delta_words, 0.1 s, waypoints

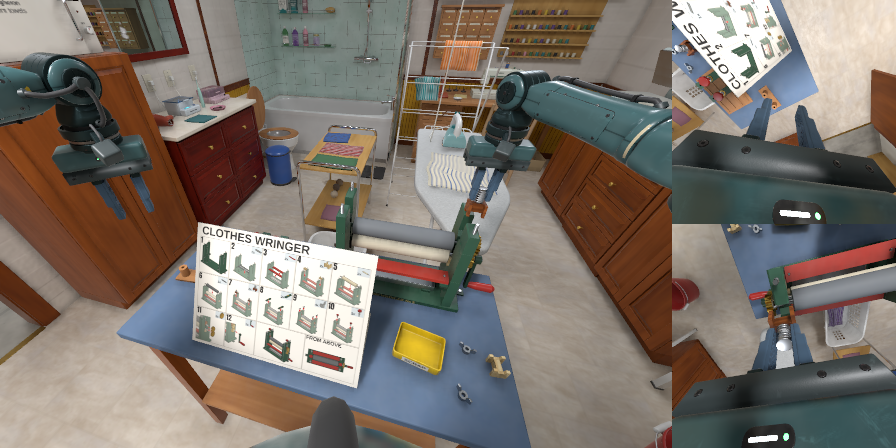R 322 308 498, 1 100 1, -97 0 24, 20. L -371 275 396, -2 100 0, -84 -2 -54, 34. Base. Camera 625, 0 62 79, 100 0 0

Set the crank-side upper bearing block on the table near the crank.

R right 10 up 20 near 10 cw 1 tipleft 1 close 7 L right 1 B500500500
